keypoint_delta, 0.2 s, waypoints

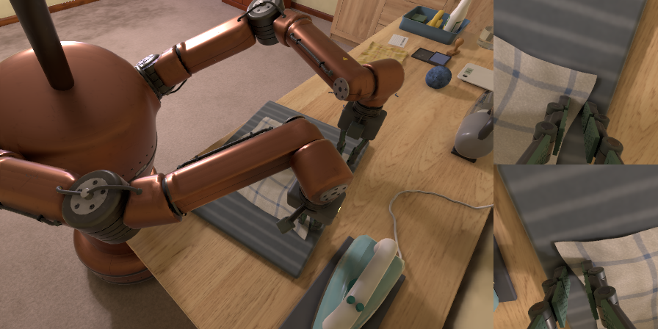R 167 590 333, 15 96 23, -83 0 55, 19. L 297 592 532, 0 100 0, 84 0 -54, 19. Camera 1392, 2 76 65, 100 -3 0

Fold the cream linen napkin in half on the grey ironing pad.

R498504502483501512514500491 L497504501485499512517499491
